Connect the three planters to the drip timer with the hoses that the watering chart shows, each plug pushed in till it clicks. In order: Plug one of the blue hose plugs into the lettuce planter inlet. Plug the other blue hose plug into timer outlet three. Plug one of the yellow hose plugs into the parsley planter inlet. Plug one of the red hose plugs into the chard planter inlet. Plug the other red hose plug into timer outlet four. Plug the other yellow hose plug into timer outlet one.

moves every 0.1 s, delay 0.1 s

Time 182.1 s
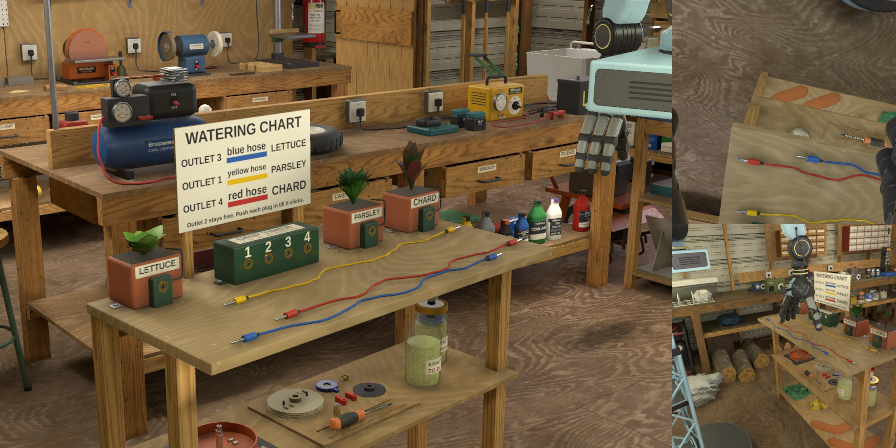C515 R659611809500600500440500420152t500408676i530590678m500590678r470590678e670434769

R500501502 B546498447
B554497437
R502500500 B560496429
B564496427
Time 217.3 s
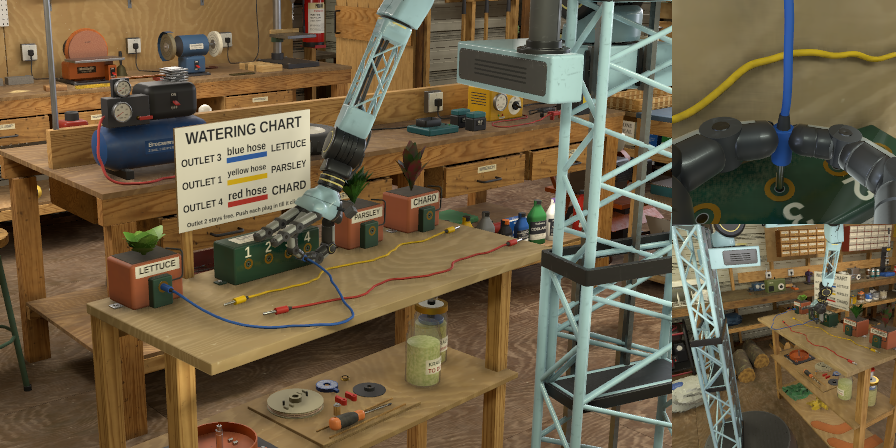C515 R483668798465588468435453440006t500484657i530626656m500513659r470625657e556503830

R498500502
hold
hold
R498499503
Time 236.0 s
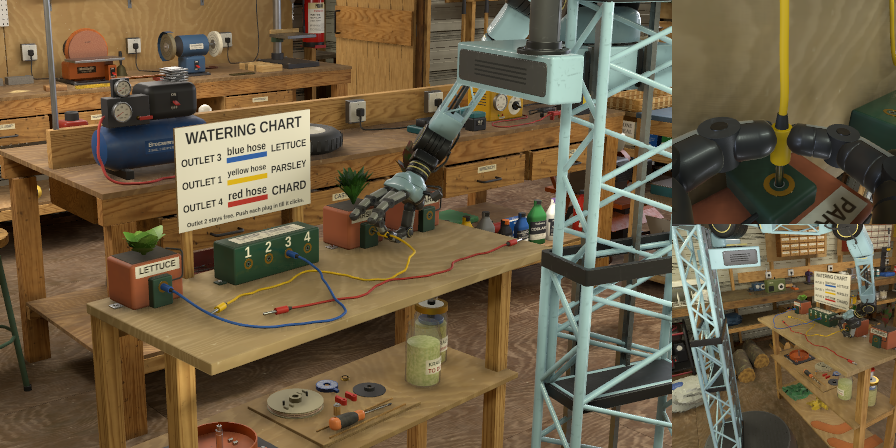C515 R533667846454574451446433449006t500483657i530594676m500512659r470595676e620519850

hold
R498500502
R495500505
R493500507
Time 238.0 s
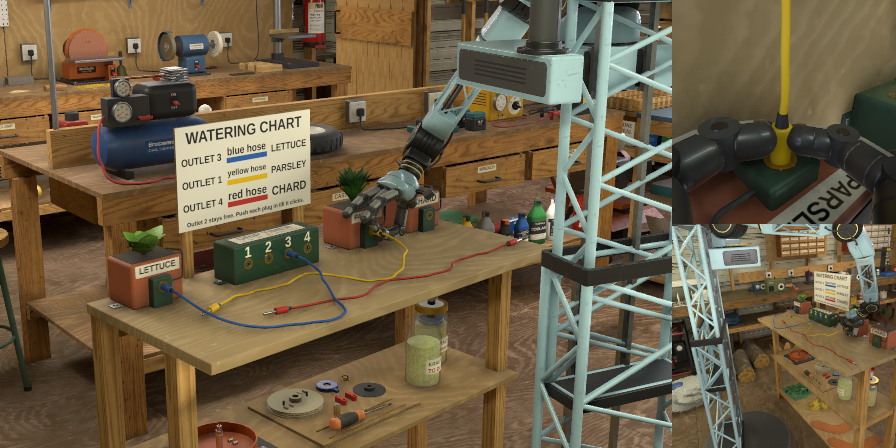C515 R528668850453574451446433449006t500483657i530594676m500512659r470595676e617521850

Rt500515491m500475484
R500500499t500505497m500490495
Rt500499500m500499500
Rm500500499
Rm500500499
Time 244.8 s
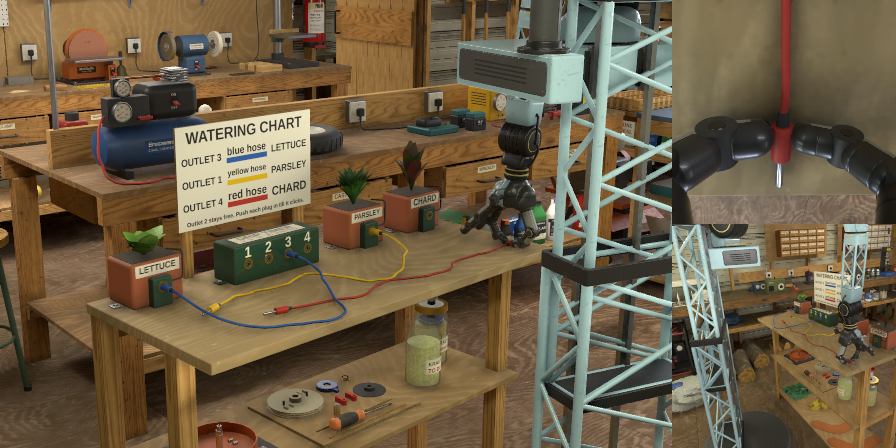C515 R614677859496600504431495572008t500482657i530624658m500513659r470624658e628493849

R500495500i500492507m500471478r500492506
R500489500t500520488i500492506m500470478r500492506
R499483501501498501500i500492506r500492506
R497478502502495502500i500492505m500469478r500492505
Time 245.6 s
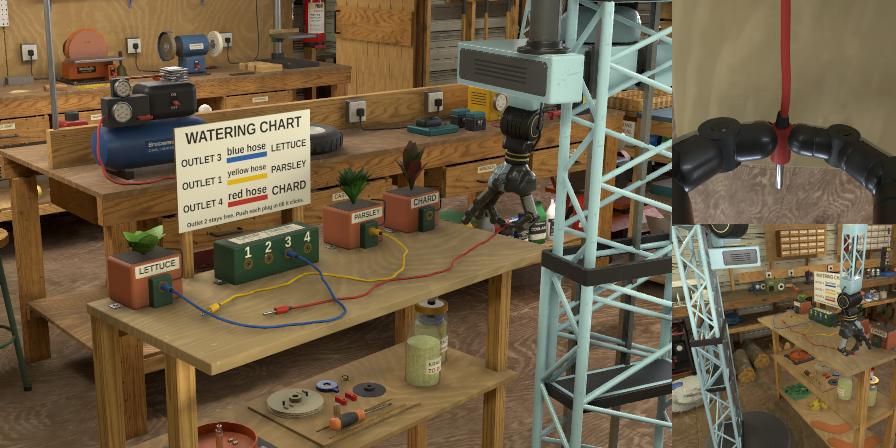C515 R611664860491599508421488560006t500483656i530604672m500512659r470604672e638481846

R491489504504483508500i500495502
R491492504504482508500
R491495504503482508500i500496501
R491496505503482508500i500496502
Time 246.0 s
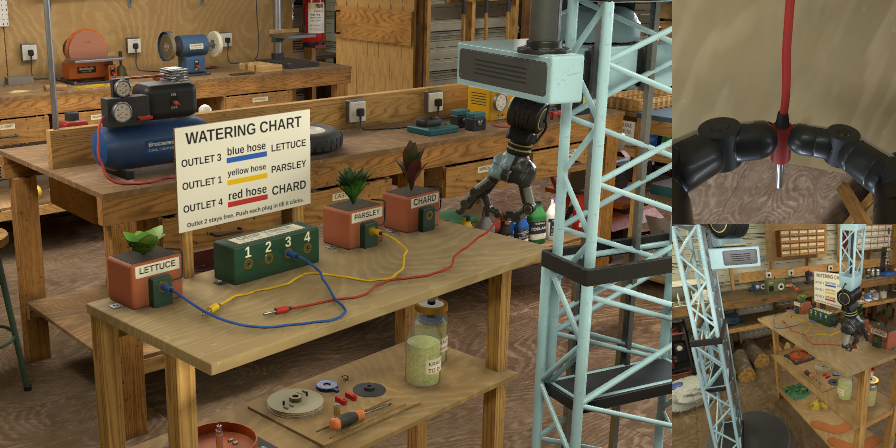C515 R607660862479597509410477538006t500483656i530598675m500512659r470599675e651481844

R490498505502483509500
R491499505501483509500
R491500505501482509500
R491500505501482509500
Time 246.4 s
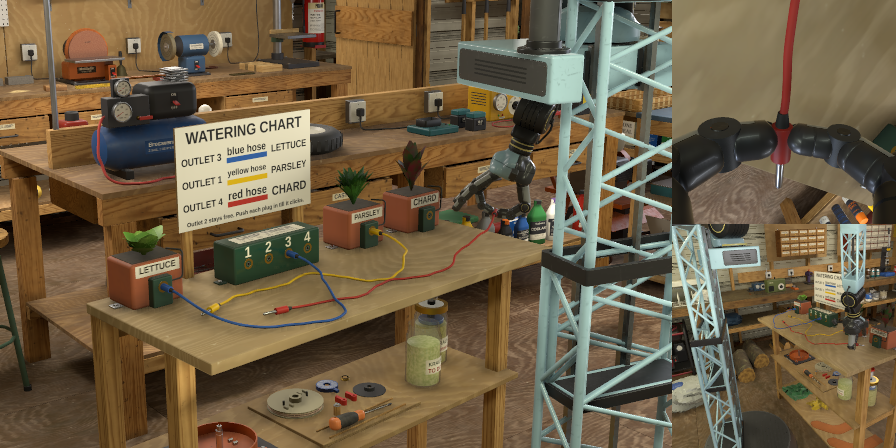C515 R603659863466594505407466514006t500483656i530595676m500512659r470599675e663486841

R490500505500482509500e518516497
R490500505500483509500
R490501506499483508500
R491502505498483508500
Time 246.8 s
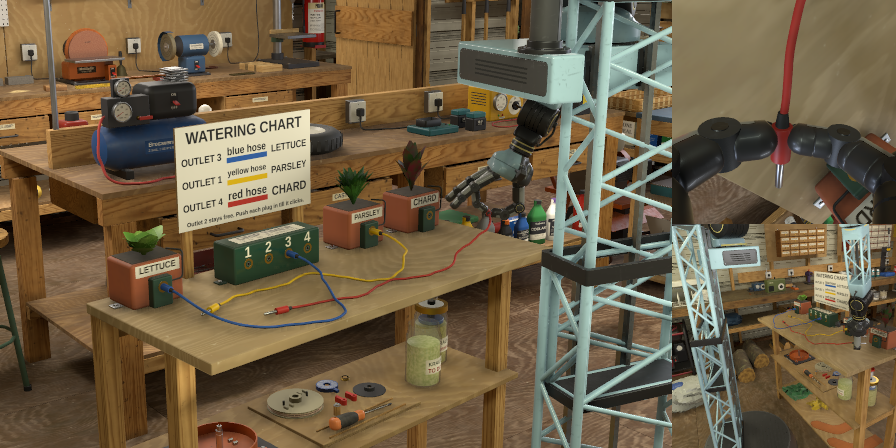C515 R598659865455589496411455491006t500483656i530594677m500512659r470599675e668492841

R489501506498482508500
R489502506498482508500
R488502506497482508500
R488504506496483508500
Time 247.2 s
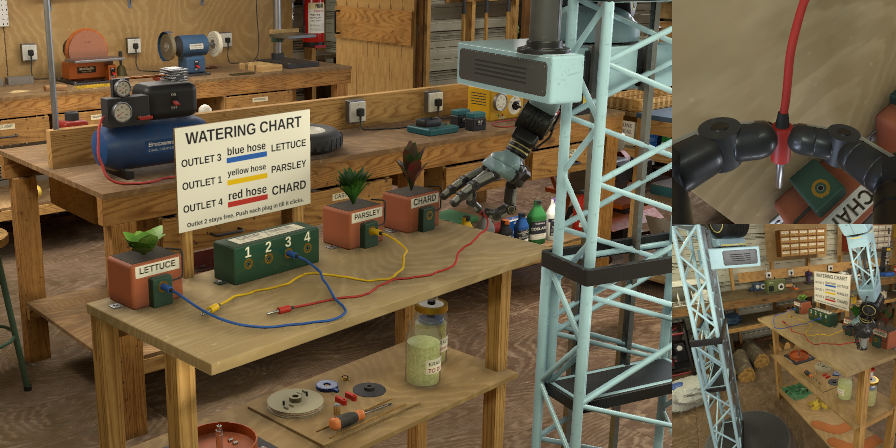C515 R594659867449584481422445471006t500483656i530594677m500512659r470599675e668501842

R487505507496483508500
R485507508496482507500
R482510510496483506500
R479513512495484505500
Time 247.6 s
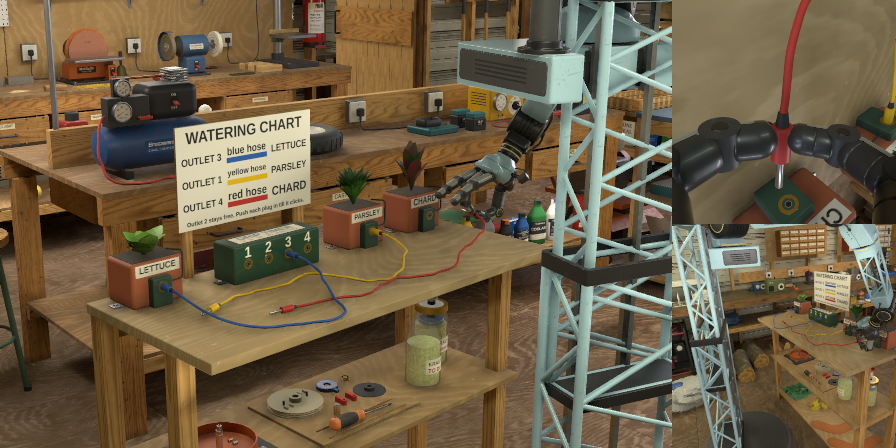C515 R589661870447576463437436456006t500483656i530594677m500512659r470599675e662514844

R477514516496489504500
R477512519498494502500
R481509517500498501500
R486506512
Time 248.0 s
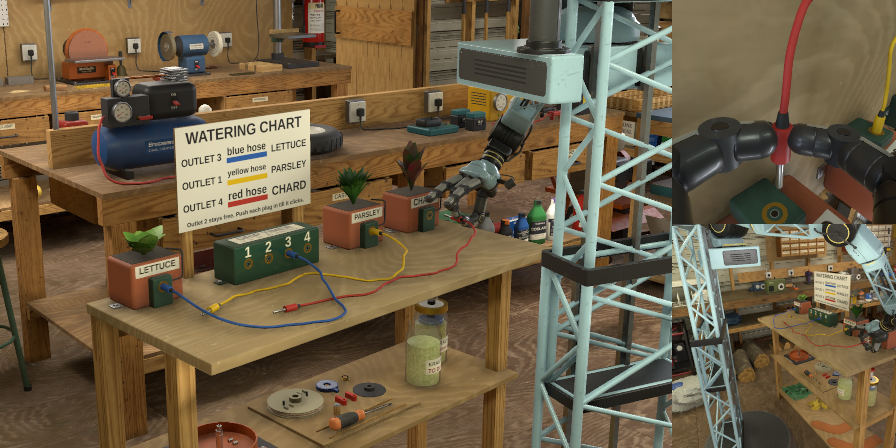C515 R580666877449572452447430451006t500483656i530594677m500512659r470599675e650527846

R493504507500500500500
R498501503
hold
hold
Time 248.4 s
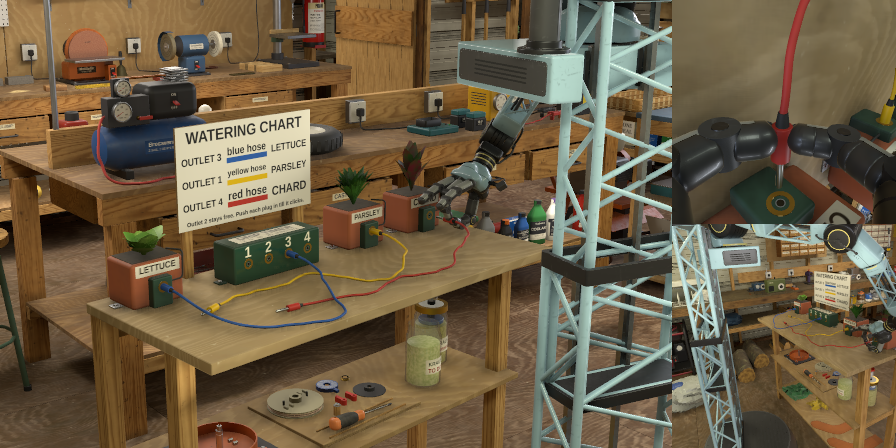C515 R577668879449572452448430451006t500483656i530594677m500512659r470599675e648530846

hold
hold
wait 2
R499500501
R497500502
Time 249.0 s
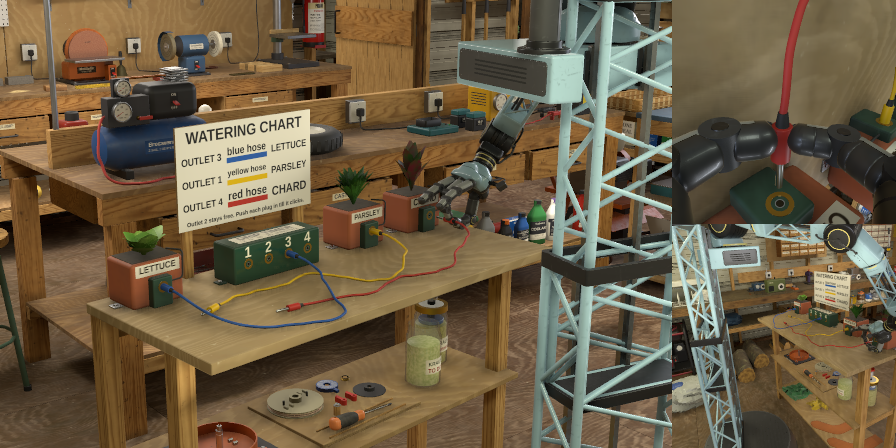C515 R577668879449572452448430451006t500483656i530594677m500512659r470599675e648530846

R495500503
R495500503
R495500504
R495499504
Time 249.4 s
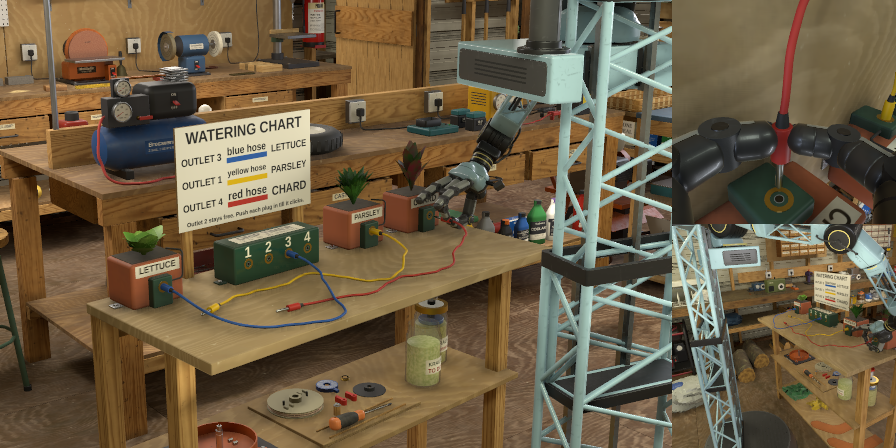C515 R575668881449572452448430451006t500483656i530594677m500512659r470599675e646531847

R495499504
R495500504
R496500505
R496500505
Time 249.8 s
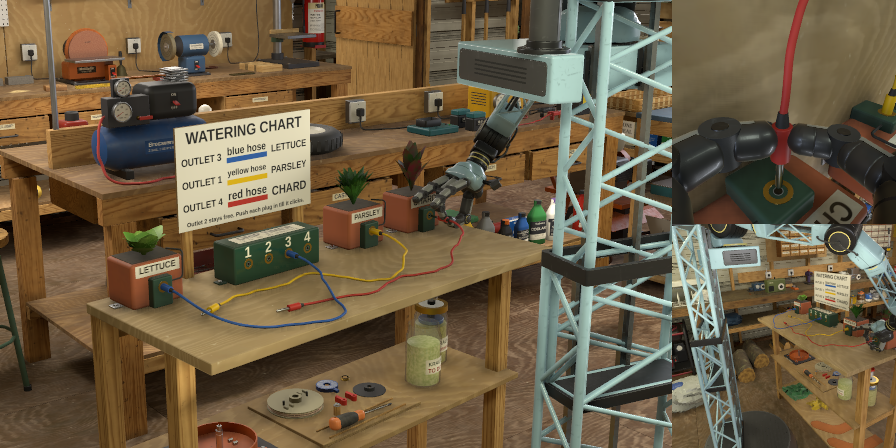C515 R574668882449572452448430451006t500483656i530594677m500512659r470599675e644532847

R496499504
R496500503
hold
hold
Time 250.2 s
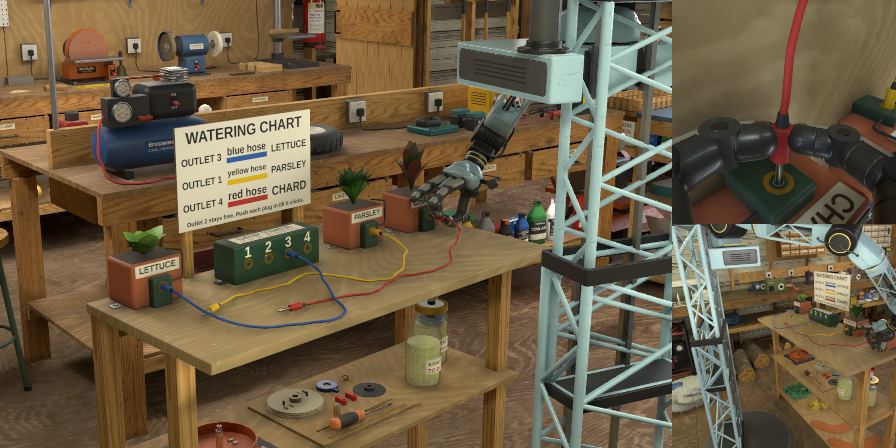C515 R572668884449572452448430451006t500483656i530594677m500512659r470599675e642533847

hold
R500499500
R497500503
R495500505
R493500506
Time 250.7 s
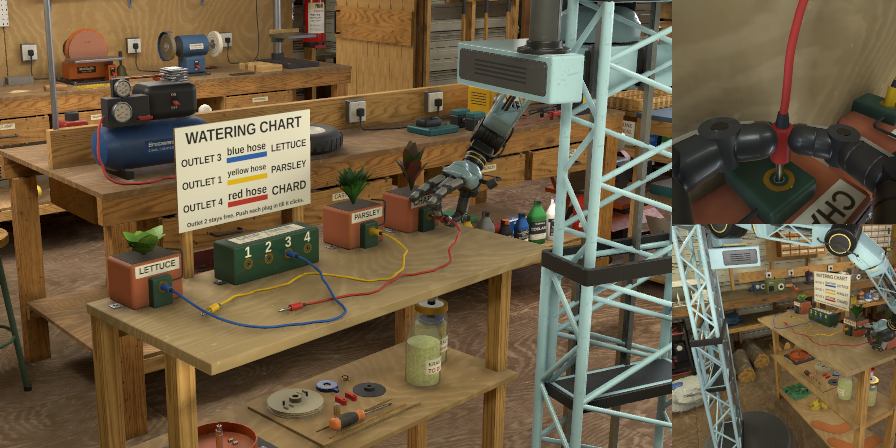C515 R571668885449572452448430451006t500483656i530594677m500512659r470599675e641533847

R493499507
R492499508
R493500507
R493499508t500519489m500468476
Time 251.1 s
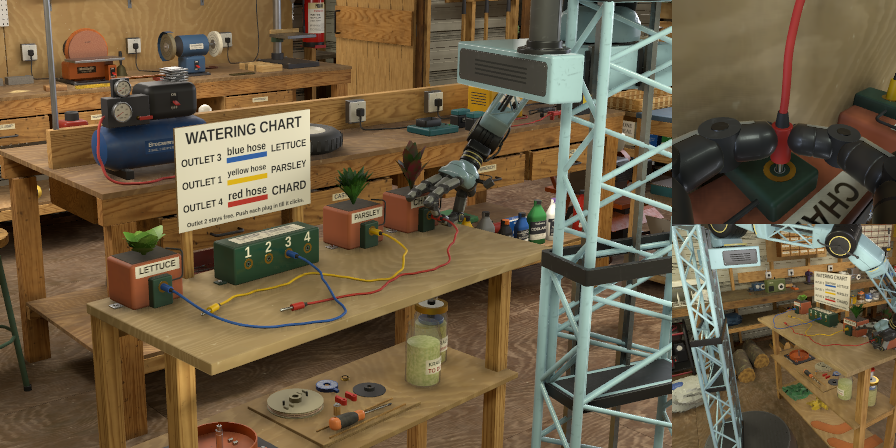C515 R570668886449572452448430451006t500483656i530594677m500512659r470599675e639535847

R492499508
R491499510
R492500509
R494499507
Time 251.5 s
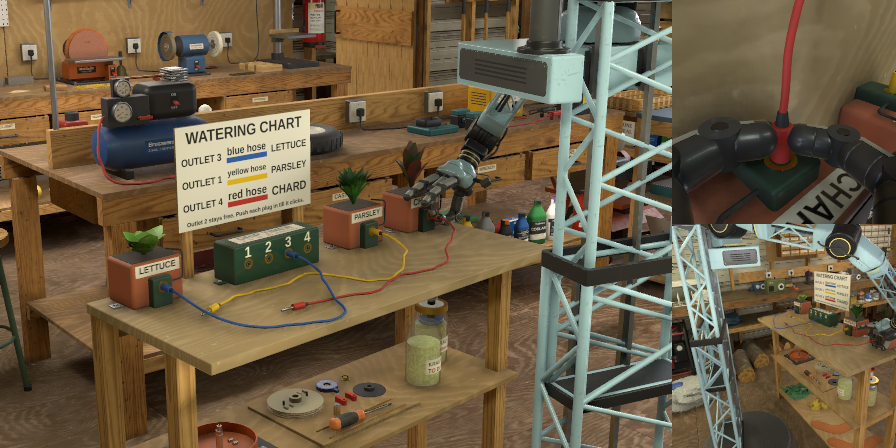C515 R568668889449572452448430451006t500483657i530594677m500512659r470599675e637537847

hold
hold
R499500501
R502500498
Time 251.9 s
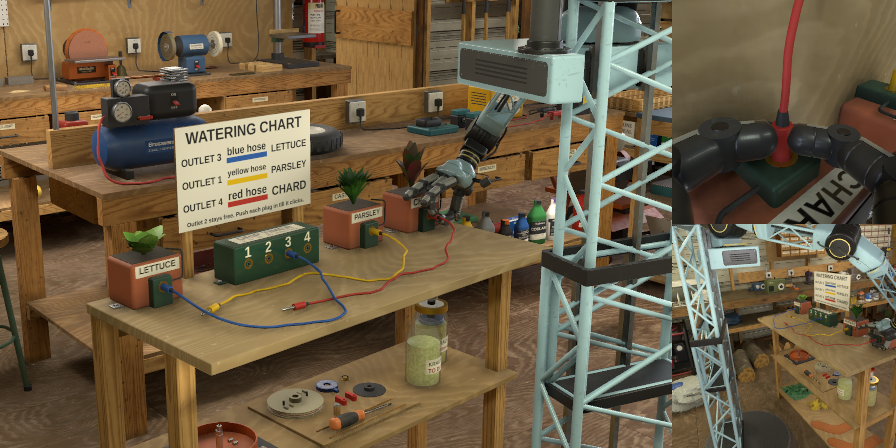C515 R568668888449572453448430451006t500483657i530594677m500512659r470599675e637536847

R502500498
hold
hold
Rt500515491m500475483
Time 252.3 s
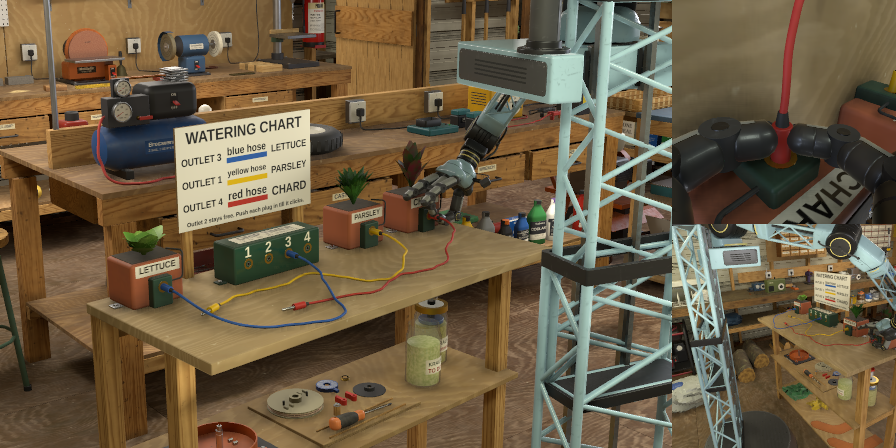C515 R568668888449572452448430451006t500483657i530594677m500512659r470599675e637536847

R501500499t500505497m500490495
Rt500499500m500499500
Rm500500499
R500501499t500499500m500500499
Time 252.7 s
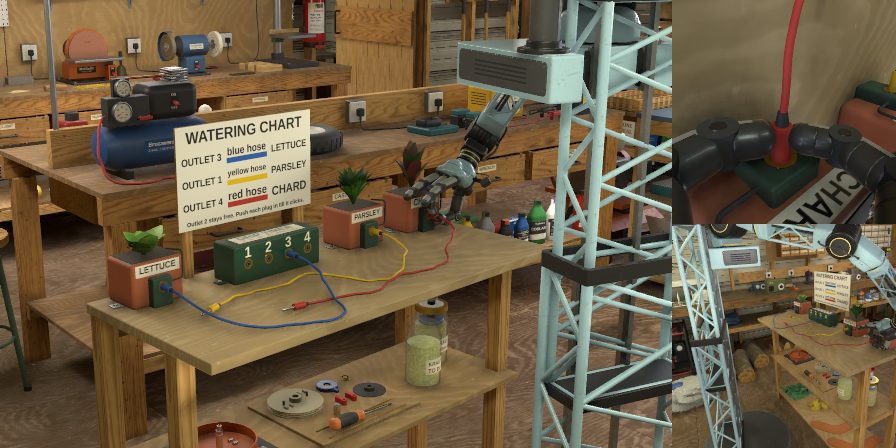C515 R568667888449572452448430451009t500482657i530594677m500514660r470599675e637536847

Rm500500499
Rt500497500m500502500
Rt500493500i500510495m500507500r500508495
Rt500490501i500517491m500510500r500514491
Rt500494501i500519489m500508500r500519487
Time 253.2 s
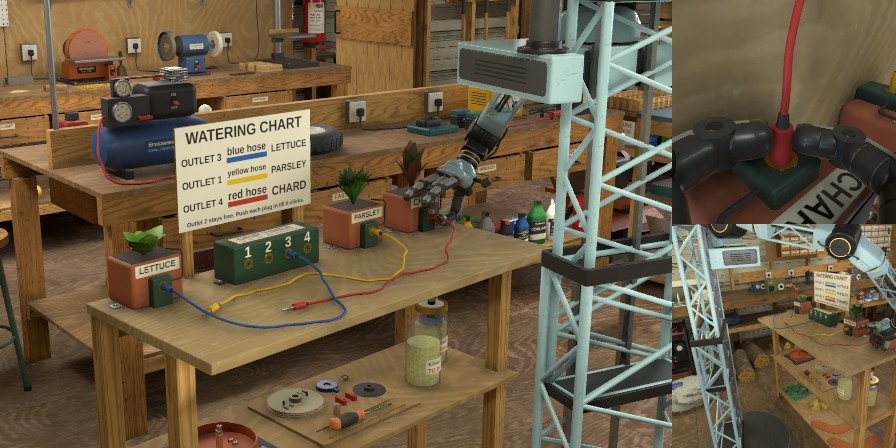C515 R568668888449572452448430451018t500477657i530600674m500519660r470603673e638536847

Rt500499500i500516489m500503500r500515489
Rt500501500i500512491r500511491
Ri500509492m500499500r500507494
Ri500506495
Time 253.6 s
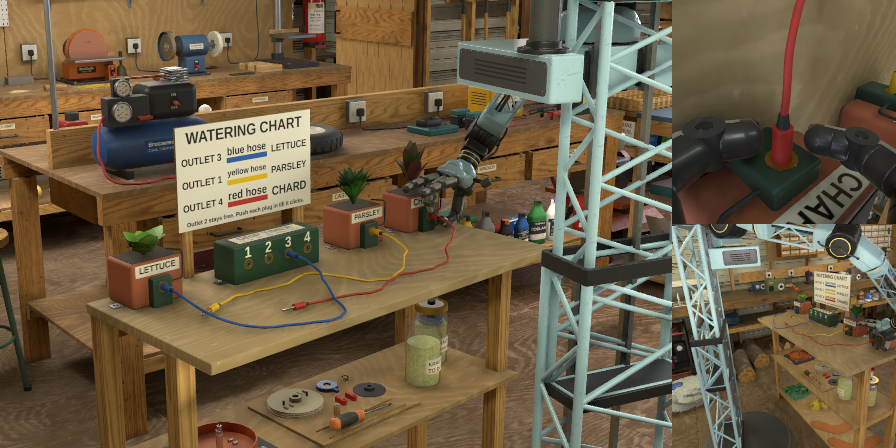C515 R568668888449572452448430451026t500474657i530620661m500524660r470621660e638536847

hold
Ri500502498r500501499
hold
hold
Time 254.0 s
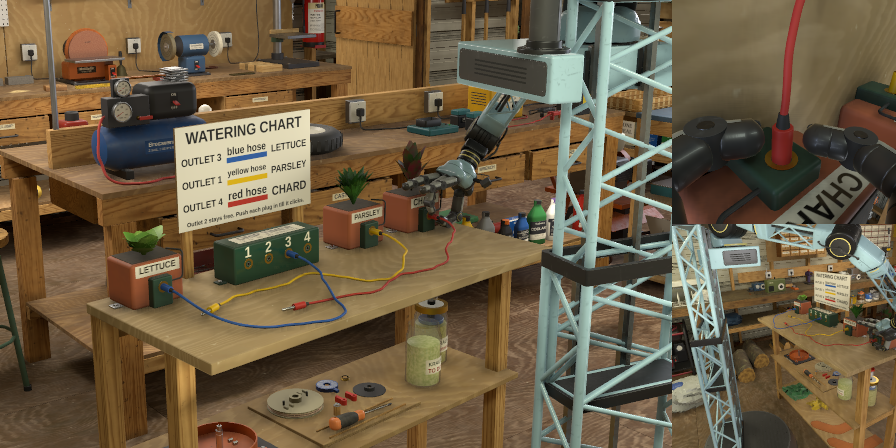C515 R568668888449572452448430451026t500474657i530623658m500523660r470624657e637536847

hold
Ri500503497
hold
Ri500503497
hold
Ri500503497
R503496501i500503497
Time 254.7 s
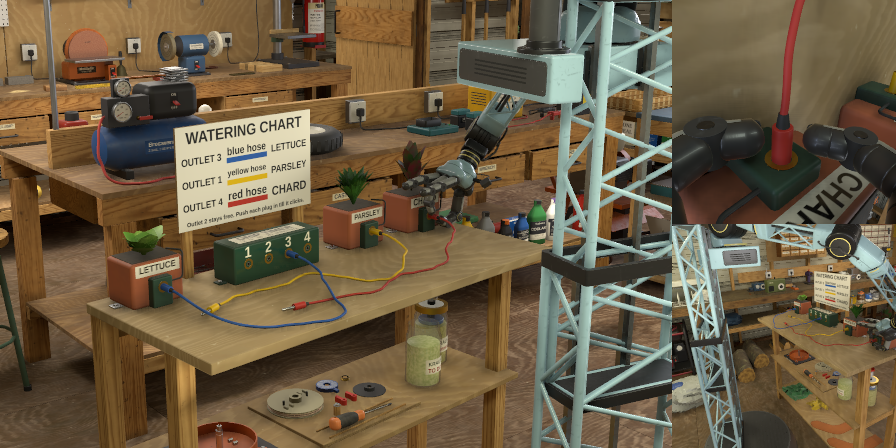C515 R568668888449572452448430451026t500474657i530619662m500523660r470624657e637536847

R509490503i500503497
R508485497501498499500i500507494
R500482483502494498500
R486482468503490497500i500508493
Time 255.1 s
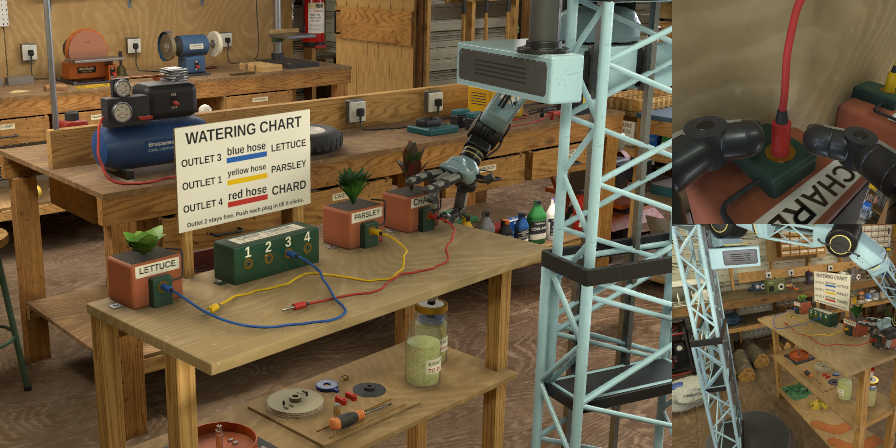C515 R571664887450573452448431450026t500474657i530620661m500523660r470624657e640529848

R477483460504487496500i500503497
R472486455505486496500e475457505
R470489452506486496500
R468492449505485496500
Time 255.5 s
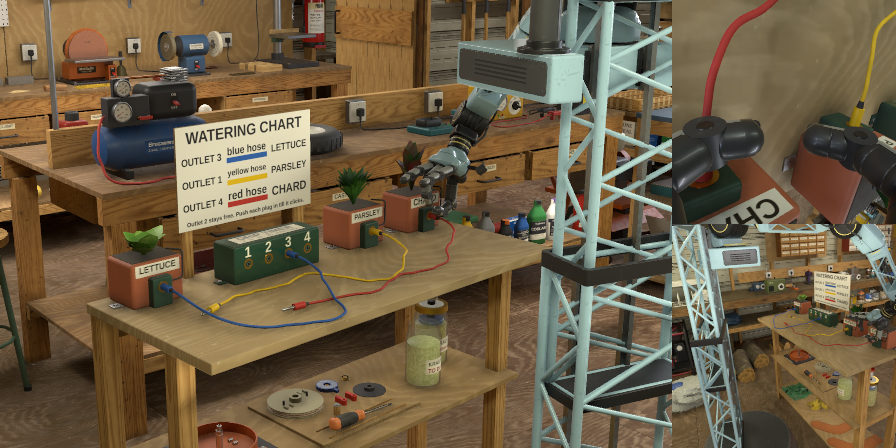C515 R562658871463578450454438437026t500474657i530625657m500523660r470624657e632511850

R468492450506484496500
R469493450506484496500
R469495450507484496500
R468496450507484497500
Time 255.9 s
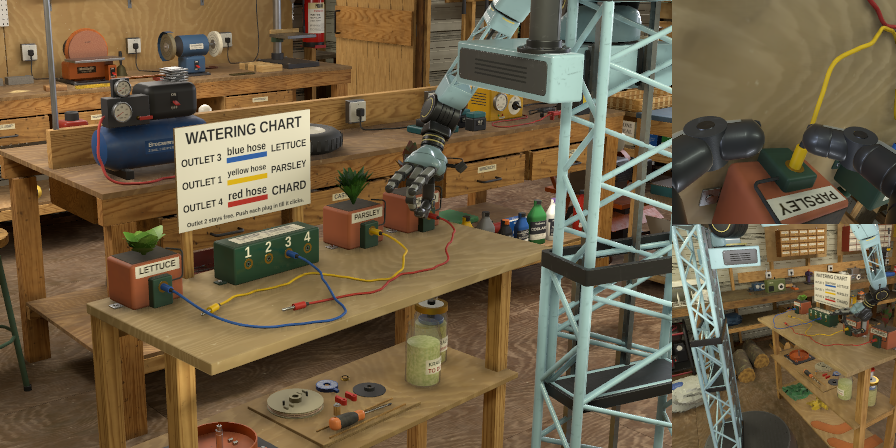C515 R550655851478584451466446423025t500474657i530625657m500523660r470624657e616499849

R468496450507484497500
R469497449507484498500
R469498449508483498500
R469498449508483499500
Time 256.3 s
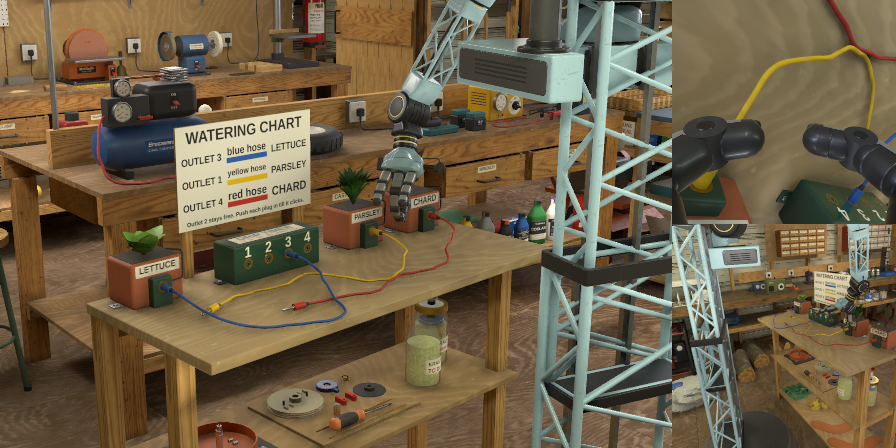C515 R537654831491590456483456412025t500474657i530625657m500523660r470624657e594490845

R468498449508483499500
R469499450508484499500e430479466
R469499449508484500500e433482463
R471500450508484501500e442486464
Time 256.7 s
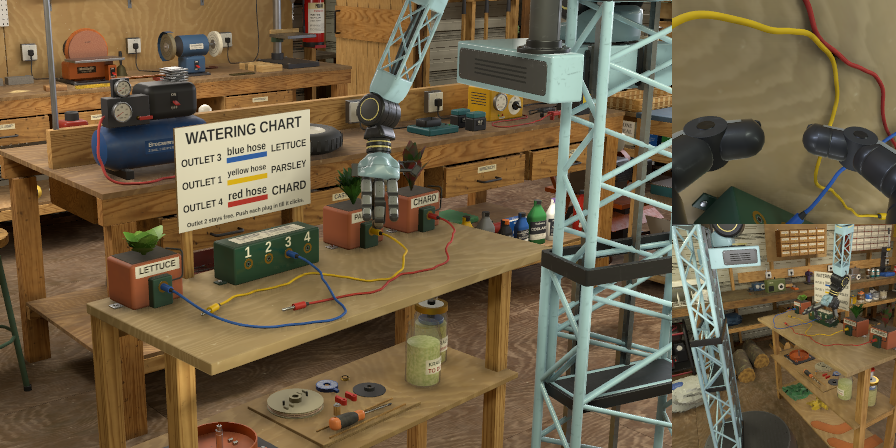C515 R526654814501594465502465406025t500475657i530625657m500523660r470624657e573484836

R473500452508485501500e450491466
R473501454507486501500e455494467
R472502453507486502500e457497466
R473503454507486502500e456498462
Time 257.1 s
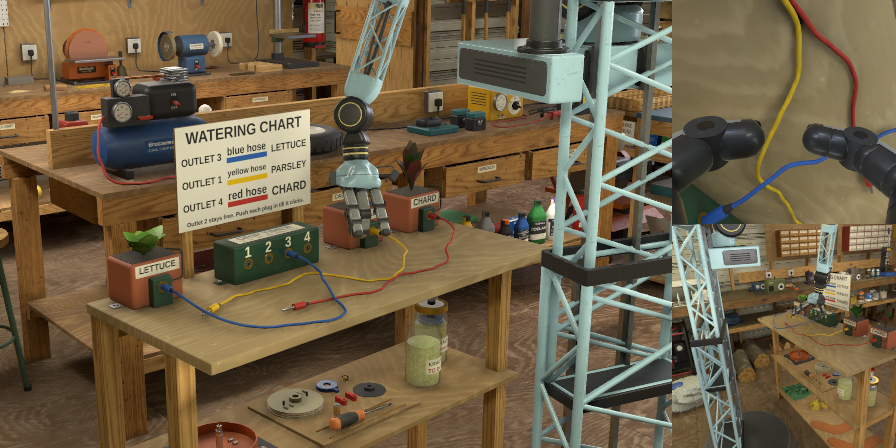C515 R513654792506597477525476406025t500475657i530625657m500523660r470624657e548479819

R475503456506487502500e453495454
R476503458505489502500
R475504458505489502500
R476506459505490502500
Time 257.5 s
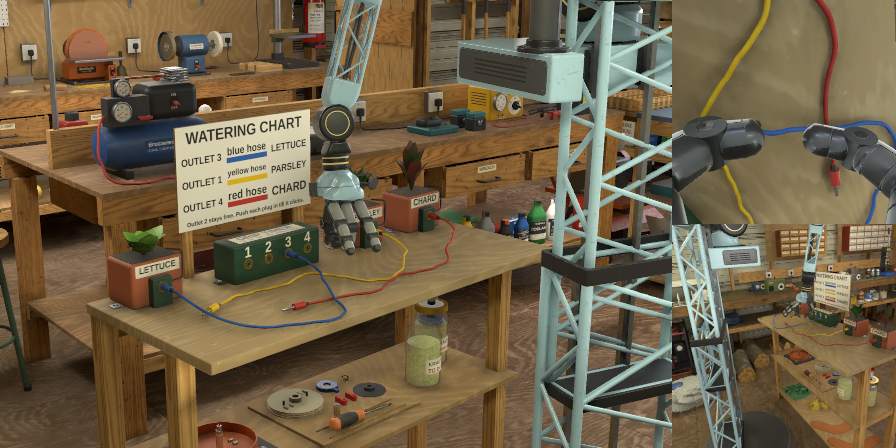C515 R503656775506599486541485410025t500475657i530625657m500523660r470624657e529478800

R477508460504491502500
R478509462503492503500
R479511464503494502500
R480512465503495502500
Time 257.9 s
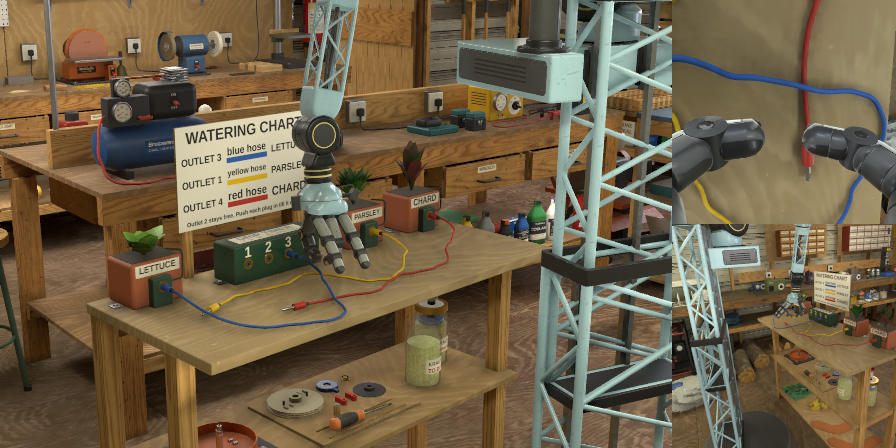C515 R493659760505600492553491416025t500475657i530625657m500523660r470624657e515480779

R481512467502495501500
R483510470502495501500
R488508478
R492505485501498501500
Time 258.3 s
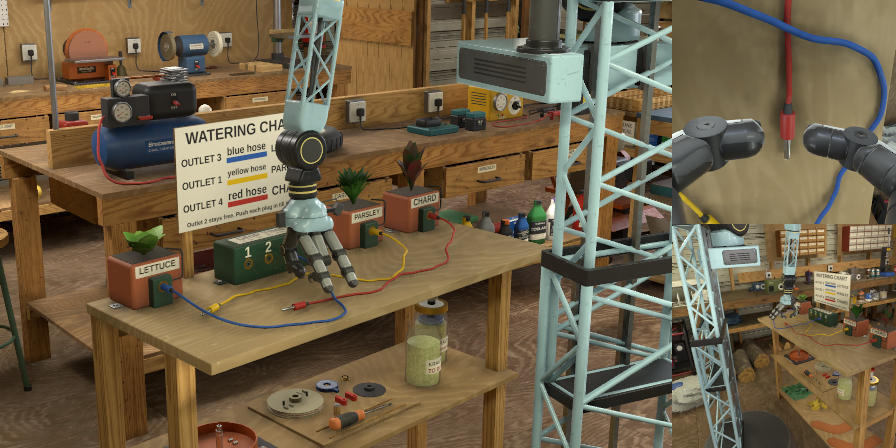C515 R485664747504600495558494419025t500475657i530625657m500523660r470624657e508484766

R497503494
R499500499
hold
hold
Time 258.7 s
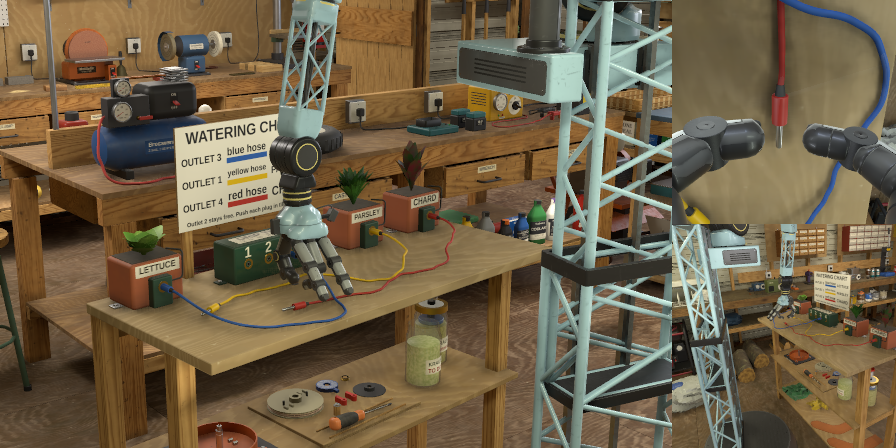C515 R484665744504600496559495420025t500475657i530625657m500523660r470624657e508484764

R500509500500499501500
R501517501
R501523501500499500500
R500522501500499500500
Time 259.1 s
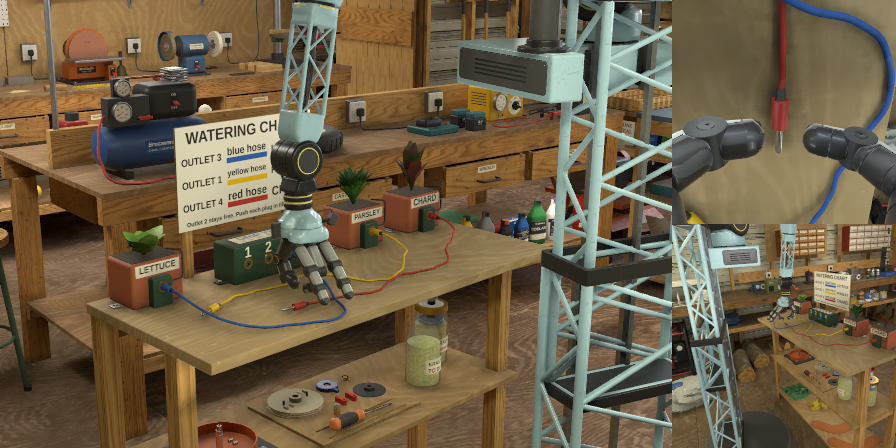C515 R484669745503600496560495420025t500475657i530625657m500523660r470624657e506489763

R501521501
R501516500
R500509500
R500503500
